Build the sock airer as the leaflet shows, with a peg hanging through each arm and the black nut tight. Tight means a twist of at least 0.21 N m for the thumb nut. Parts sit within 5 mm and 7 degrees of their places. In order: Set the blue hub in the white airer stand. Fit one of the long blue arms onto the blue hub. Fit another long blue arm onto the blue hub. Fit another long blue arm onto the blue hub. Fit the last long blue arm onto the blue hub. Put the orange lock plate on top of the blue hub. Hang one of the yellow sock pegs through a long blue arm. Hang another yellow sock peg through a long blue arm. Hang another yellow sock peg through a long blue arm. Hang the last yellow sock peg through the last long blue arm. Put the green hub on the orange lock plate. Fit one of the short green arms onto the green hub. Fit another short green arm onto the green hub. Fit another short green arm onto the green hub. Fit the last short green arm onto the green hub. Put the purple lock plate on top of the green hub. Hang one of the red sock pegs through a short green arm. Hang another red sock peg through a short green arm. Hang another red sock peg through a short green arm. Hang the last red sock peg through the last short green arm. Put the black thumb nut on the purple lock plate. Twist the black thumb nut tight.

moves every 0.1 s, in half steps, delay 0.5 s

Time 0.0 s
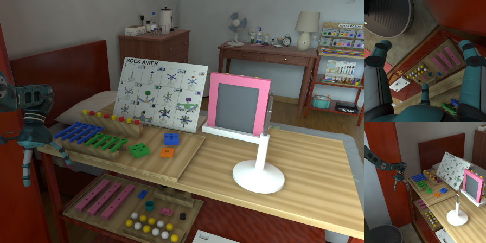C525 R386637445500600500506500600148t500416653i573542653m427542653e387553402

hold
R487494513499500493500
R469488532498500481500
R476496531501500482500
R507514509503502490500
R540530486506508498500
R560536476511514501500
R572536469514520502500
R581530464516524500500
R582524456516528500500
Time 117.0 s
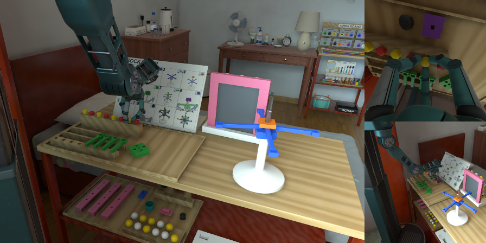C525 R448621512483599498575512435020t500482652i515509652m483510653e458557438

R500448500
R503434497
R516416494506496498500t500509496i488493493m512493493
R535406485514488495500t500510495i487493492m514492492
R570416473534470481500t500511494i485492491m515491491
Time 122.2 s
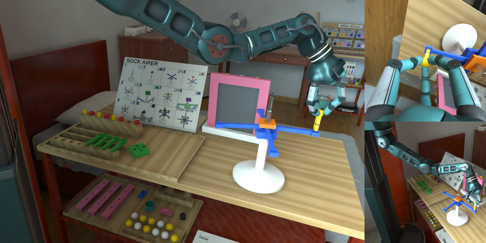C525 R604576439516599506412511547014t500485651i513507651m486508652e518528420

R500518500
R500536500
R500544500
R501538501
R501528501
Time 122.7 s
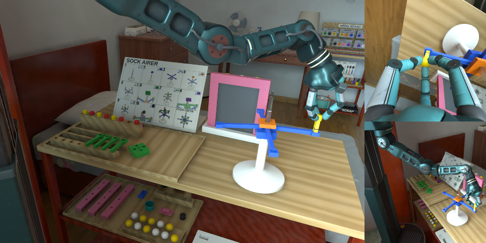C525 R604580439516599506412511547014t500485651i513507651m486508652e518528420

R500516503
R500506500
hold
Ri483492490
Ri483492490
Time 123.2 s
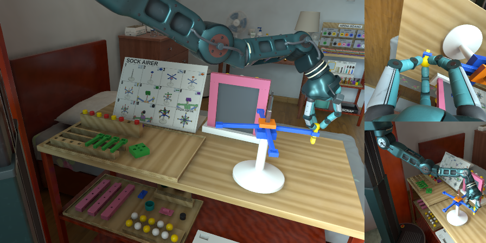C525 R604588439515599506412511547014t500485651i513507651m486508652e518528420

Rt500509496i487494493m513493493
Rt500503499i496498498m505497498
Rt500499500i501500500m499500500
Rt500499500
Rt500498500i501501500m499501500
Rt500498500i502501500m498501500
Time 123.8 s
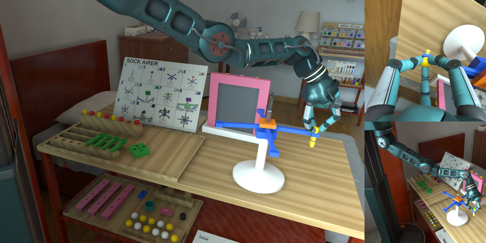C525 R604591439516599506412511547014t500485651i513507651m486508652e518527420

Rt500496500i504503500m496502500
Rt500496500i505503500
Rt500496500
hold
R500496500
R500482500
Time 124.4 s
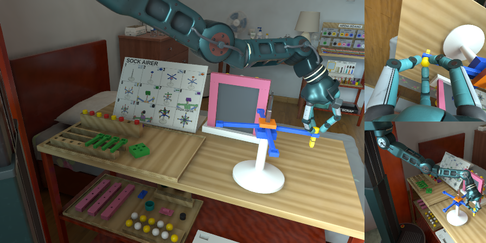C525 R604591439516599506412511547020t500482652i515509652m483510652e518527420

R497466505i501500500
R485452529500498500500m499500500
R468448555499494501500
R452452575499490501500
R440460583497486503500i500500501
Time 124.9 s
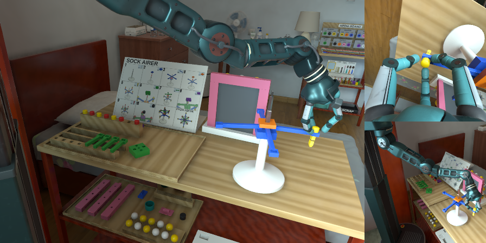C525 R604590439516599506412511547029t500477652i520512652m480511652e518527420

R430472581496480501500
R426478576496476501500
R421486570494472502500
R415490567494472502500
R410496561496472504500
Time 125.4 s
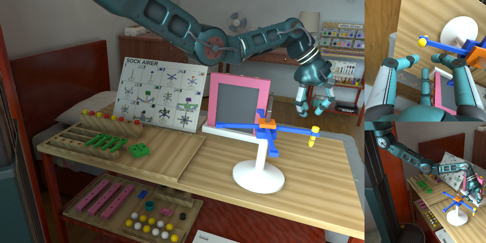C525 R600580447515599506411511544030t500477652i521512652m480512652e514530425

R406502557497472503500
R403506551496470501500
R402510546494470502500
R400514543496470504500
R400518541497472503500
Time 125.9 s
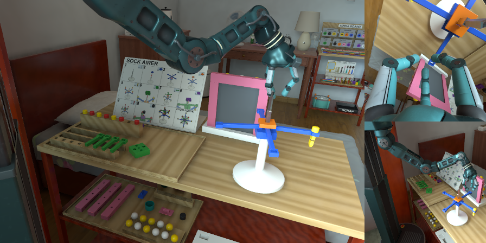C525 R577573469513599505403512522031t500477652i521512653m479512652e502539433

R400522535497472503500
R400524532497470503500
R399526531496470504500
R398528529496470504500
R398530526497470503500
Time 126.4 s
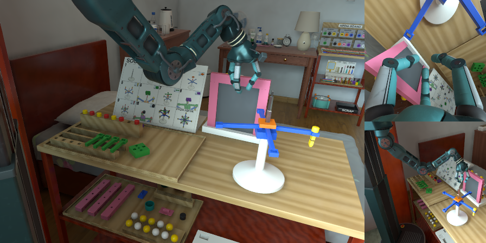C525 R551575483511599504401511494031t500477652i521512653m479512652e488548436

R398532524497470503500
R398534524497470503500
R399534522497470503500
R399536522498470504500
R399536522498470504500
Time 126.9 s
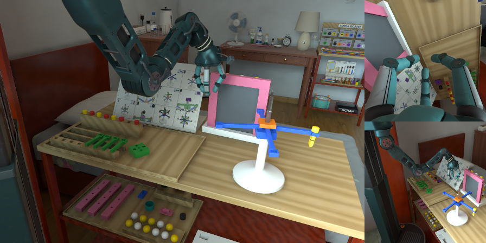C525 R524581492508600502406508467031t500477652i521512653m479512652e473556434

R401536524498470504500
R401538524500468503500
R401540524500468503500
R399538525498468504500
R401538527498470504500
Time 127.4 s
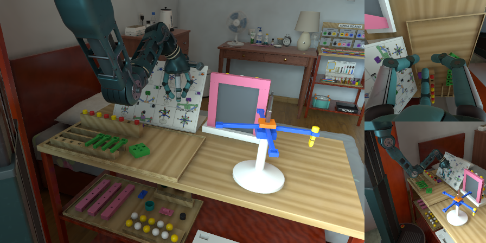C525 R496591498506600502419505442031t500477652i521512653m479512652e460561430

R403538530500470503500
R403538532500472503500
R404538534500474503500
R410534534500480503500
R419532532500486503500
